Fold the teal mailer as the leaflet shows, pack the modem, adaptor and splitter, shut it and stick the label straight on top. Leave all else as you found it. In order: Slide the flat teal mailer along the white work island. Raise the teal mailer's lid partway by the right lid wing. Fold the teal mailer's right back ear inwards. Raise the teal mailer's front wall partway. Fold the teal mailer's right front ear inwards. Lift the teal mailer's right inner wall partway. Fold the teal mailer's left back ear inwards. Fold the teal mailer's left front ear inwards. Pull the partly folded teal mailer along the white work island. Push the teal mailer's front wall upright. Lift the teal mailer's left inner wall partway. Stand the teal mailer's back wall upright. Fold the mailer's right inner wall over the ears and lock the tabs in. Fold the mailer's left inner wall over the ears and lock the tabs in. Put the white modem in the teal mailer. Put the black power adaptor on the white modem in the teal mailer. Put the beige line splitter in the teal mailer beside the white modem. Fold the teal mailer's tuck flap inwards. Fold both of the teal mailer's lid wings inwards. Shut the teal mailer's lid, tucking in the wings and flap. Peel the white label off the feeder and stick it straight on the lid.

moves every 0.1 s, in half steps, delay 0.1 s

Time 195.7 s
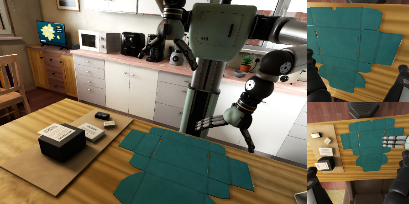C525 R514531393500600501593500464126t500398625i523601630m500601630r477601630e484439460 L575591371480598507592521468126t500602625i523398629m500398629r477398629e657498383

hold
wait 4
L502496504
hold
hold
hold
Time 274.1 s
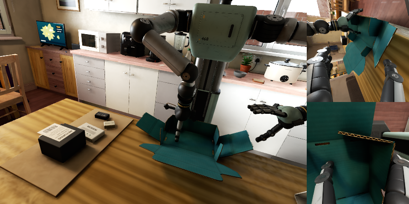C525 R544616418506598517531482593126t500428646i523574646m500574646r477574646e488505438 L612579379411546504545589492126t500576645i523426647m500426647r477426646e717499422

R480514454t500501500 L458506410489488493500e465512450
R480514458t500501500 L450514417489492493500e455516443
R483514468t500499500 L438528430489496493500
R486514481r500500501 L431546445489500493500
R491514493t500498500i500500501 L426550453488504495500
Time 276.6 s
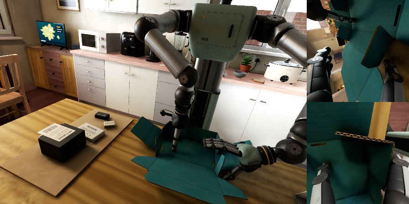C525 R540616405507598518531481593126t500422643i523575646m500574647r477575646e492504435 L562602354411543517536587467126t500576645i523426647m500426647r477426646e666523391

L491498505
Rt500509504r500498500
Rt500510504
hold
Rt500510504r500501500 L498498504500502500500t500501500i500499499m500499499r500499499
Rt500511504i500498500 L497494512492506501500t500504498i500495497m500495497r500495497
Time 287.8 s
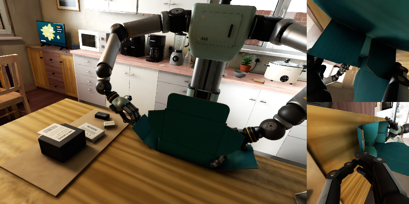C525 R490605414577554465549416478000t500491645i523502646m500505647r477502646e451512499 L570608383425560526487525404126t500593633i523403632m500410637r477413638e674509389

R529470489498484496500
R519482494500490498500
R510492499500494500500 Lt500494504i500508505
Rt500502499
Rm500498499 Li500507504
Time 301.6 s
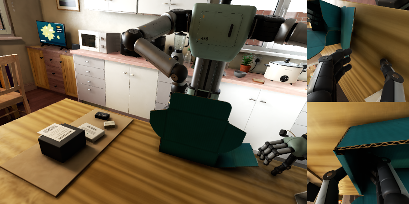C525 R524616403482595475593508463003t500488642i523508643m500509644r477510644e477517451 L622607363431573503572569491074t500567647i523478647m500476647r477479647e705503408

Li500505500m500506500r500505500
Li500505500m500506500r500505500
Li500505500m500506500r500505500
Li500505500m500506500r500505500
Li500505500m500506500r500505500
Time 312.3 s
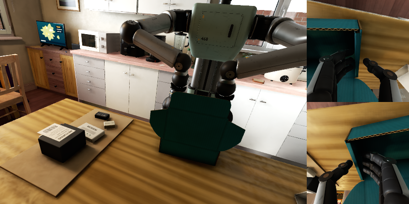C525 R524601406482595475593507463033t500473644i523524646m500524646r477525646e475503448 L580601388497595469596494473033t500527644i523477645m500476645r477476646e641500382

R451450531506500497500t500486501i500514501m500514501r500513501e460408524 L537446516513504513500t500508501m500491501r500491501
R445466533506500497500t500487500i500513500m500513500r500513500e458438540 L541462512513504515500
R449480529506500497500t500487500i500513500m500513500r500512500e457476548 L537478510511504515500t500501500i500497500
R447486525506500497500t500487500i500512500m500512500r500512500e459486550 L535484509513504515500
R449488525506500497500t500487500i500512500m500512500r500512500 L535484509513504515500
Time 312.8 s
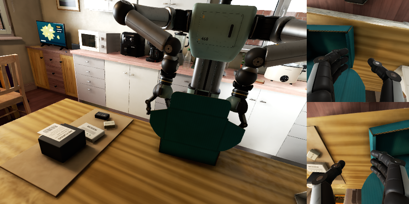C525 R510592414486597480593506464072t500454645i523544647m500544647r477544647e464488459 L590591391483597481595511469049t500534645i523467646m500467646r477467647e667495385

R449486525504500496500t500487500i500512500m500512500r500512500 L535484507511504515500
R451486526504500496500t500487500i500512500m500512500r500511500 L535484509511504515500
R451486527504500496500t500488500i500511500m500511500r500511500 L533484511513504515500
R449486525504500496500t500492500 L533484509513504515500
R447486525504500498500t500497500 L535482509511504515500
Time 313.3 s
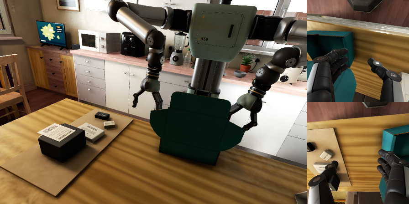C525 R496589421489598484593504464106t500437645i523561647m500561647r477561647e454486476 L599587393468595492591527468049t500534645i523467646m500467646r477467647e692495396

R449486525506500499500 L535482507511504515500
R451486527506500497500e484488547 L535484507511504515500
R451486526504500496500 L533484509511504515500
R449486525504500496500 L535484509513504515500
R449486525504502496500 L535484509513504513500
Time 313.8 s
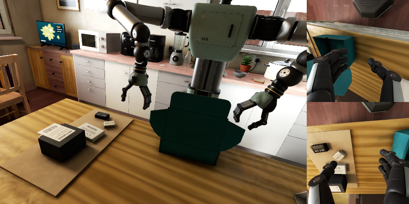C525 R483585428493599489593503464107t500437645i523562647m500562647r477562647e449484490 L608582395455589503584543468049t500534645i523467646m500467646r477467647e709493410

R449486525504502498500 L533484509511504513500
R449486525506500499500 L533486509511504515500
R451486526506500497500 L535486507513504515500
R451486526504500496500 L533484507513504515500
R451486527504500498500 L533484509511504515500
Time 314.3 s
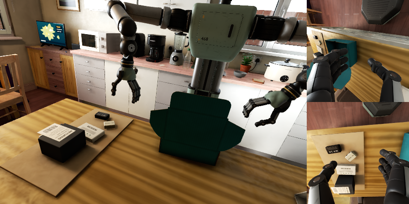C525 R469582434496600493593502464107t500437645i523562647m500562647r477562647e447484503 L617577397444581515576558470049t500534645i523467646m500467646r477467647e718492423

R447484529504500498500 L535484509511504513500
R432482534506500497500e499494536 L537482510513504515500
R420480539509500495500 L537482510513504515500
R434480534507500495500 L524490506509504511500
R458488524504500496500 L510496503
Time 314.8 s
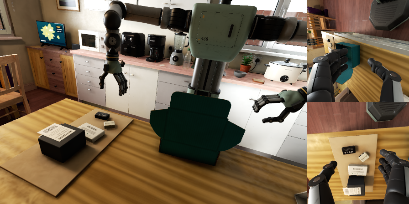C525 R451577443500600499593500464107t500437645i523562647m500562647r477562647e447484513 L626573399434571525566570474049t500534645i523467646m500467646r477467647e723492432

R479494512
hold
hold
hold
L502498504
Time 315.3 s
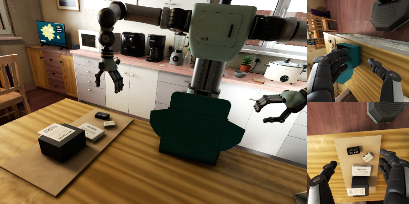C525 R449576445501600500593500464107t500437645i523562647m500562647r477562647e447484514 L626573399434571525566571474049t500534645i523467646m500467646r477467647e723492432

hold
R498500500500498500500t500504500i500498500m500498500r500497500
R497504494500492502500t500505500i500496500m500496500r500496500
R495510487500484502500r500496500
R494514479500476500500t500503500i500496500m500496500r500496500
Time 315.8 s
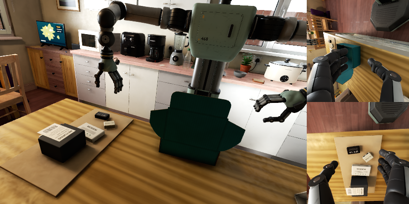C525 R448577443500600500595500470100t500441645i523559647m500559647r477559647e447484512 L626573399434571525566570474049t500534645i523467646m500467646r477467647e723491432

R491516473500470500500i500496500m500496500r500496500
R489518471500464502500t500502500i500496500m500496500r500496500
R489520471498464502500t500502500
R489520469498464502500t500499500i500500499m500500499r500499500
R489520469498464502500t500506500i500497500m500497500r500496500e504494462
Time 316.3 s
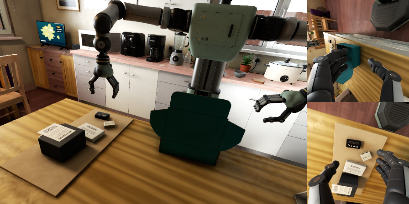C525 R445583435499600500600501502094t500442645i523554647m500554647r477554647e447484503 L626573399434571525566570474049t500534645i523467646m500467646r477467647e723491432

R487520471500464502500t500501500i500499500m500499500r500499500
R487518469500464502500t500503500i500498500m500498500r500499500
R489520469498464502500t500500499i500501500m500501500r500501500
R489520471498466502500
R489520471498464502500i500501500m500501500
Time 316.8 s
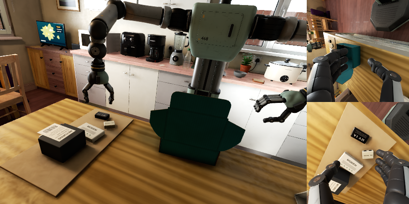C525 R441589426498600499593502536091t500445645i523553647m500553647r477553647e449484493 L626573399434571525566570474049t500534645i523467646m500467646r477467647e723491432

R487518469498464502500
R489518471500464502500t500500501
R489520471500464502500
R489520469498464502500
R487520469498464502500
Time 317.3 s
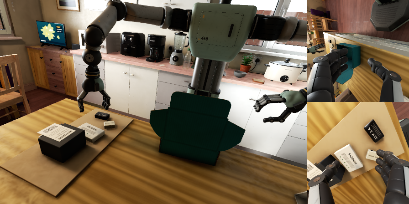C525 R437595417498600498575503566091t500445645i523554647m500554647r477553647e452486482 L626573399434571525566570474049t500534645i523467646m500467646r477467647e723491432

R487518471498464502500
R489518471498466502500
R491518473498468502500
R492514477500472502500e517520469
R493510485500480502500e510522479
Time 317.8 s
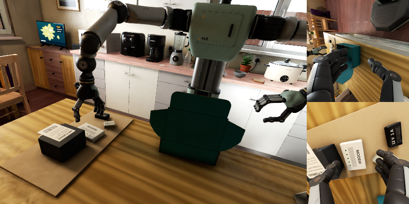C525 R434600408498600496551504586091t500445645i523554647m500554647r477553647e455490473 L626573399434571525566570474049t500534645i523467646m500467646r477467647e723491432

R497506494498490502500 L500498502
hold
R500498502500500500500
hold
hold
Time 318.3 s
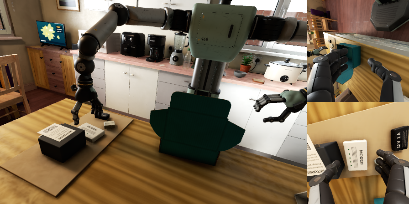C525 R433601407498600496547505588091t500445645i523554647m500554647r477553647e456491472 L626573399434571525566570474049t500534645i523467646m500467646r477467647e723492432

R500512502t500501500i500499500m500499500r500499500
R496526502498498502500t500506500i500497500m500497500r500497500
R494540501496498502500t500501500i500499500m500499500r500499500
R494548499496498502500t500506500i500497500m500497500r500497500
R498548502t500499500i500499500m500499500r500501500
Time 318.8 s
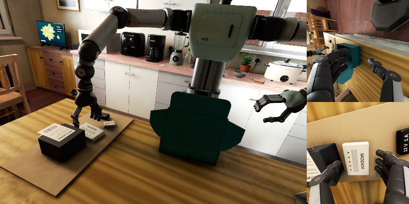C525 R432609407497600494545507589086t500448645i523552647m500552647r477551647e457496471 L626573399434571525566570474049t500534645i523467646m500467646r477467647e723492432

R500542502i500501500m500501500r500501500
R500530502i500501500m500501500
R500518502
hold
R502502502
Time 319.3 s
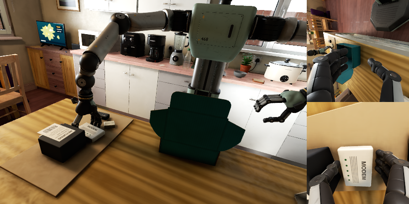C525 R432617407497600494545507589088t500446645i523552646m500552647r477552647e459501468 L626573399434571525566570474049t500534645i523467646m500467646r477467647e723492432

hold
hold
Rt500504500i500496500m500496500r500497500
Rt500508500i500493500m500493500r500493500
Rt500503500i500490500m500490500r500490500
Rt500499499i500488500m500488500r500488500
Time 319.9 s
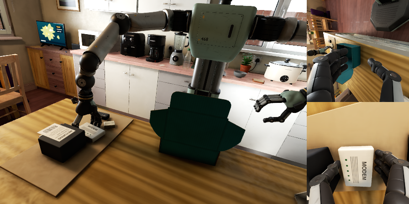C525 R432617407497600494545507589079t500450645i523547646m500547646r477548646e459501468 L626573399434571525566570474049t500534645i523467646m500467646r477467647e723492432

Rt500500499i500499500m500499500r500500501
Rt500510500i500498500m500499500r500501500
Rt500521499i500495500m500495500r500498500
R500500502t500523498i500491500m500491500r500493500
Rt500520498i500489500m500489500r500491500
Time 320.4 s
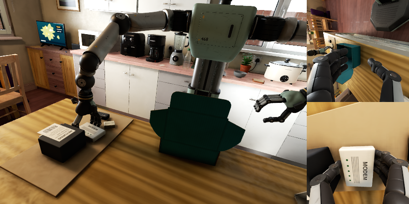C525 R432617407497600494545507589075t500453645i523546646m500546646r477545647e459501468 L626573399434571525566570474049t500534645i523467646m500467646r477467647e723492432

Rt500523497i500484499m500484499r500486499
hold
Ri500484499r500487499
hold
R500496502
R500486502
R504468502498502500500
R508446503498504500500
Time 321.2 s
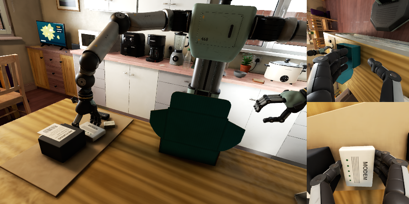C525 R432614407497600494546507589074t500453645i523545646m500545647r477544647e458499470 L626573399434571525566570474049t500534645i523467646m500467646r477467647e723492432

R522432506500510500500
R540428506500518500500
R562436508500524500500
R583454512500528500500e490472517
R597470515500530500500
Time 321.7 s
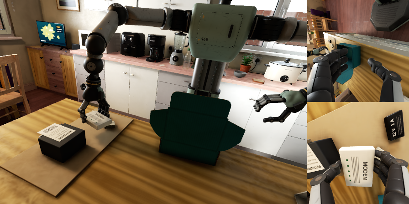C525 R445598408495600494561508579074t500453645i523545646m500545647r477544647e453489478 L626573399434571525566570474049t500534645i523467646m500467646r477467647e723492432

R605480518500530498500
R605486518500530498500
R607486516500530498500
R611484517502532498500
R607484518502532500500
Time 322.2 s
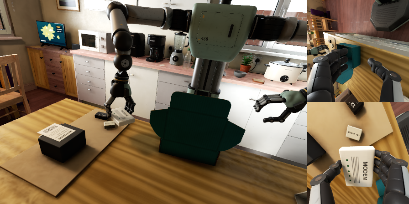C525 R475593412494600496581508558074t500453645i523545646m500545647r477544647e454489476 L626573399434571525566570474049t500534645i523467646m500467646r477467647e723491432

R607486518500530500500e518498460
R609486516500530498500e523498450
R608486510500532498500e534490439 Le499502494
R606490504500532500500e545484430 Le498500498
R607494494500532500500e554488423
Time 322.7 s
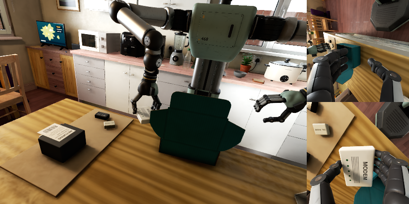C525 R504590415492600497594508532074t500453645i523545646m500545647r477544647e462487462 L626573399434571525566570474049t500534645i523467646m500467646r477467647e723492432

R604498482500530498500e568486418
R605500474500530498500e576492419
R605500472500532498500e586492422
R605502474500532498500e591490428
R603502472500530500500
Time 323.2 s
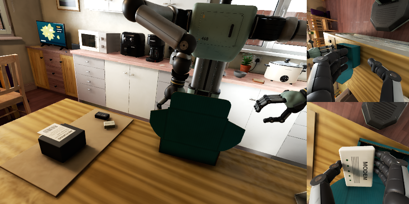C525 R533591407492600500600508503074t500453645i523545646m500545647r477544647e483484440 L626573399434571525566571474049t500534645i523467646m500467646r477467647e723491432

R599502471500530500500
R601504471498530498500e593500453
R587512472498526498500e588500462
R565526472498520500500e575522471 Le498502496
R540548478500512500500e556540481
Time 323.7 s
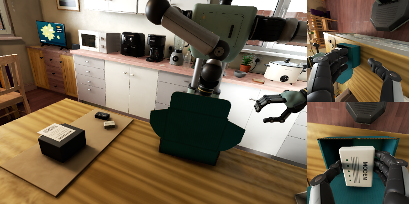C525 R557595399492600502597508478074t500453645i523545646m500545647r477544647e507488428 L627573399434571525566571474049t500534645i523467646m500467646r477467647e723492432

R515564485e535548491
R499576494498502498500e516564498
R496574498
R498562502
R500544504
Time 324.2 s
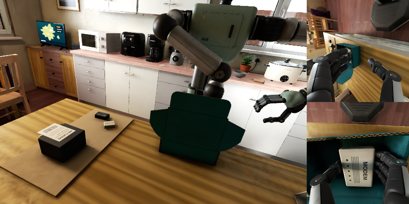C525 R559614396493600503597507476074t500453645i523545646m500545647r477544647e512502427 L626573399434571525566570474049t500534645i523467646m500467646r477467647e723492432

R500528504
R500514502
R498504502
R498500502
hold
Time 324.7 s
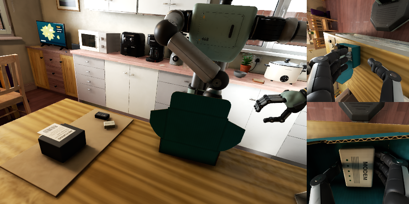C525 R560618396493600502597507476074t500453645i523545646m500545647r477544646e513505427 L626573399434571525566571474049t500534645i523467646m500467646r477467647e723492432

hold
R498500504500500502500t500518498i500488499m500489499r500491499
Rt500506500i500496500m500496500r500497500
Rt500499500i500501500m500501500r500501500
hold
Ri500501500m500501500r500501500
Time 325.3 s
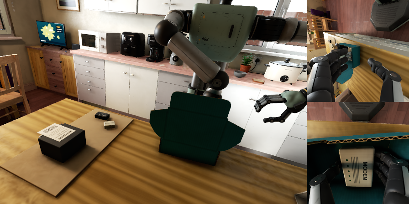C525 R559618396493600502597508476077t500451645i523546646m500546646r477545646e513505427 L627573399434571525566571474049t500534645i523467646m500467646r477467647e723492432

Rt500500501i500501500m500501500r500501500
Rt500498500i500504500m500504500r500504500
Rt500495500i500507500m500507500r500508500
Ri500508500m500508500r500508500
Rt500497500m500507500r500507500
Rt500499500i500505500r500505500
Ri500503500
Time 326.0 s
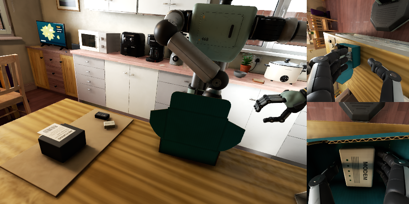C525 R559618396493600502597508476089t500447645i523554646m500554646r477553647e513505427 L626573399434571525566571474049t500534645i523467646m500467646r477467647e723492432

R502498502
R502486502i500501500
R500466502i500498500m500499500r500499500
R500432504i500497500m500497500r500497500
R499408508
R499414508i500498500e488442499
